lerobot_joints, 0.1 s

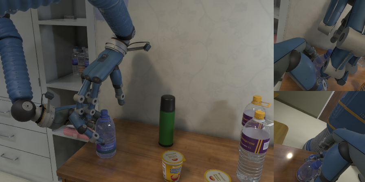R joints 108 13 42 62 149 96 29, 652 -220 213, -1 0 -100, -100 2 1, 154, tips 26 -18 196, 41 163 200, 11 168 200, -18 65 106. L joints 95 -9 41 100 12 69 24, 650 -216 95, 37 -73 -57, -89 -46 0, 71, tips 27 -26 198, 37 -122 200, 7 -123 200, -22 -116 194. Torso joints 204. Camera 74 -879 583, 72 61 -33, 65 -76 1
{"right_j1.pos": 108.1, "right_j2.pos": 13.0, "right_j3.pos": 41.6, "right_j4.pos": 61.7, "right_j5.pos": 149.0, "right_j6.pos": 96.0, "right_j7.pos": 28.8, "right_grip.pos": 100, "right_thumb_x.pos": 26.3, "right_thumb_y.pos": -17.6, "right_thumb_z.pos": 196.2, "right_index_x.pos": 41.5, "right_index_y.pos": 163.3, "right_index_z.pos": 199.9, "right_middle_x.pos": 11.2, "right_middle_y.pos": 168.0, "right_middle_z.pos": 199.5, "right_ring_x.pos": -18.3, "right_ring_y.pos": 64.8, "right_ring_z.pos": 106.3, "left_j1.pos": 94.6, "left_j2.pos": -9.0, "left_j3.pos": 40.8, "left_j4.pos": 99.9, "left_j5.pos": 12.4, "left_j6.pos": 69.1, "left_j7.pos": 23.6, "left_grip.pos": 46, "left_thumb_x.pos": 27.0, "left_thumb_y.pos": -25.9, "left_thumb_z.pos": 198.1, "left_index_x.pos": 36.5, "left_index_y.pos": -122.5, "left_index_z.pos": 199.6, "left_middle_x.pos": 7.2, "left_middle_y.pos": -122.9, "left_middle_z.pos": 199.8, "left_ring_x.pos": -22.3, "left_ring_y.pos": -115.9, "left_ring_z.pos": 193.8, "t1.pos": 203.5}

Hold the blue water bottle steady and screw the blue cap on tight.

{"right_j1.pos": 108.2, "right_j2.pos": 11.8, "right_j3.pos": 41.7, "right_j4.pos": 62.0, "right_j5.pos": 146.1, "right_j6.pos": 97.3, "right_j7.pos": 23.8, "right_grip.pos": 90, "right_thumb_x.pos": 26.3, "right_thumb_y.pos": -2.1, "right_thumb_z.pos": 198.2, "right_index_x.pos": 41.5, "right_index_y.pos": 156.3, "right_index_z.pos": 199.9, "right_middle_x.pos": 11.2, "right_middle_y.pos": 158.5, "right_middle_z.pos": 199.5, "right_ring_x.pos": -18.3, "right_ring_y.pos": 65.0, "right_ring_z.pos": 105.6, "left_j1.pos": 94.5, "left_j2.pos": -8.9, "left_j3.pos": 40.8, "left_j4.pos": 99.9, "left_j5.pos": 12.4, "left_j6.pos": 69.0, "left_j7.pos": 23.6, "left_grip.pos": 36, "left_thumb_x.pos": 27.4, "left_thumb_y.pos": -48.2, "left_thumb_z.pos": 195.1, "left_index_x.pos": 36.8, "left_index_y.pos": -111.6, "left_index_z.pos": 197.6, "left_middle_x.pos": 7.6, "left_middle_y.pos": -115.2, "left_middle_z.pos": 198.6, "left_ring_x.pos": -22.2, "left_ring_y.pos": -115.3, "left_ring_z.pos": 193.7, "t1.pos": 203.5}
